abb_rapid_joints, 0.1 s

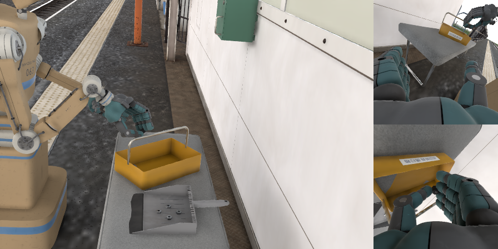R joints 22 -1 131 1 -89 -38, 611 -168 165, 73 12 -67, 45 66 61, 8, tips 0 -22 180, 43 12 184, 14 12 184, -14 12 184, -43 12 184. L joints -9 46 87 144 -57 -2, 452 343 34, 61 -78 -17, -69 -62 38, 156, tips 0 97 180, 43 -93 183, 14 -93 183, -14 -93 183, -43 -93 183. Torso joints 172. Camera 607 -1820 841, 11 93 -36, 99 -8 9
T_ROB_R: MoveAbsJ [22.5,-1.2,131.0,0.8,-89.4,-38.0], vmax, fine, tool0;
T_ROB_R: g_MoveTo 8.2;
T_ROB_R: Set_thumb [0.0,-22.4,179.9];
T_ROB_R: Set_index [42.7,11.6,183.5];
T_ROB_R: Set_middle [14.2,11.7,183.6];
T_ROB_R: Set_ring [-14.2,11.6,183.5];
T_ROB_R: Set_little [-42.7,11.6,183.5];
T_ROB_L: MoveAbsJ [-9.3,46.3,87.0,144.0,-56.7,-2.1], vmax, fine, tool0;
T_ROB_L: g_MoveTo 156.4;
T_ROB_L: Set_thumb [0.0,96.6,180.2];
T_ROB_L: Set_index [42.7,-93.4,183.4];
T_ROB_L: Set_middle [14.2,-93.4,183.4];
T_ROB_L: Set_ring [-14.2,-93.4,183.4];
T_ROB_L: Set_little [-42.7,-93.4,183.4];
Set_torso [171.8];

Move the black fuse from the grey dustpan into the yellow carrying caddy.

T_ROB_R: MoveAbsJ [20.8,-0.6,129.5,0.9,-84.7,-38.1], vmax, fine, tool0;
T_ROB_R: g_MoveTo 0.0;
T_ROB_R: Set_thumb [0.0,-15.5,177.6];
T_ROB_R: Set_index [42.7,8.6,182.6];
T_ROB_R: Set_middle [14.2,10.0,182.4];
T_ROB_R: Set_ring [-14.2,7.6,181.6];
T_ROB_R: Set_little [-42.7,8.6,182.6];
